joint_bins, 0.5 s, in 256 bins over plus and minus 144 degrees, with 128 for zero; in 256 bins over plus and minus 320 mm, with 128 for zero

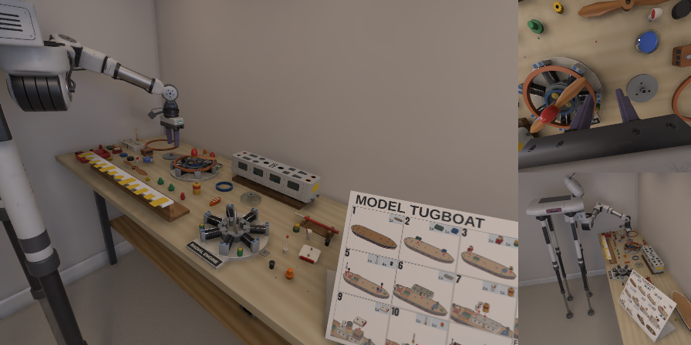R joints -67 105 110 104 79 67 -32, 711 156 115, 0 -1 -100, 0 100 -1, 40. Torso joints 670. Base. Camera 40 -805 501, 75 52 -41, 60 -80 8

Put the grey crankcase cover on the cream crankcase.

130 123 130 111 127 129 139 92 128 128 128 128
